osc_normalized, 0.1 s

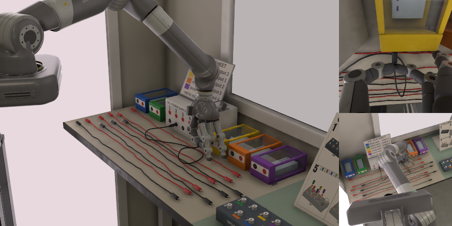R 627 121 819, -8 -11 -99, 38 -92 7, 0, tips 0 -13 158, 30 95 176, 0 8 160, -30 95 176. Base. Camera 293 -1493 1590, 13 92 -36, 99 -14 -1

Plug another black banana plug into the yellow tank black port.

[0.004, 0.000, 0.003, 0.003, -0.011, -0.001, 1.00, 0.000, 0.000, 0.000, 0.000, 0.000, 0.000, 0.000, 0.000, 0.000, 0.000, 0.000, 0.000, 0.000, 0.000, 0.000]
